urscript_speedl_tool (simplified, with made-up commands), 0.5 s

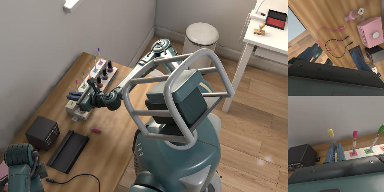R -260 1128 888, -87 34 36, 39 0 92, 9. L -281 990 415, 1 100 0, -42 0 91, 110. Base. Camera 1234, 4 78 62, 100 -5 0

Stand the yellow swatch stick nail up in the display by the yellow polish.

right: speedl(in_tool([-0.022, 0.001, 0.008, 0.00, 0.00, 0.00]), a=5)
right: rq_move(240)
left: speedl(in_tool([0.000, 0.000, 0.000, 0.00, 0.00, 0.00]), a=5)
left: rq_move(0)
set_base([0.000, 0.000, 0.000])
